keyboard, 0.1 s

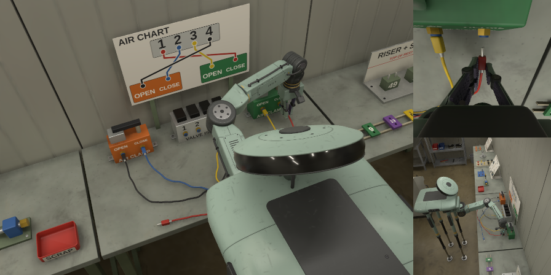R 250 1094 1137, -1 100 3, 93 0 36, 14. Base. Camera 1996, -5 73 68, 100 7 0

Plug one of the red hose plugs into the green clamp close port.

> a1 w1 x14
